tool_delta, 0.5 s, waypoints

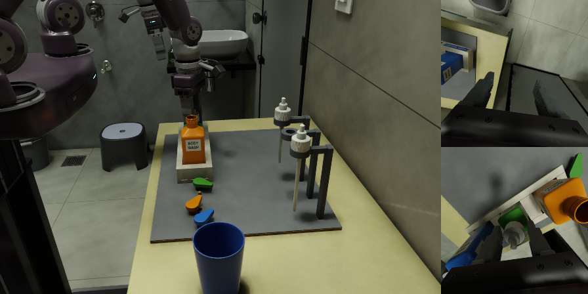R -83 365 869, 2 100 1, -31 1 -95, 46. L -203 262 1163, 14 99 3, -17 0 99, 73. Base. Camera 1420, -1 47 88, 100 2 0

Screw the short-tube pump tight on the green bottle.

R499501499500500500479 L500500500 B500500500
